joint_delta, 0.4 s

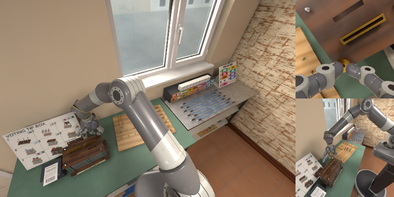R joints -28 51 26 85 -42 59 -28, 501 449 193, 0 1 -100, 26 97 1, 3, tips 0 -14 174, 30 116 164, 0 12 175, -30 115 165. Torso joints 870. Base. Camera 20 144 963, 71 -11 -70, -15 -99 0

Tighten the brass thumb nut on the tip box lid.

R430484393500609476952498t500501500i500488508m500498501r500494504 B500500500
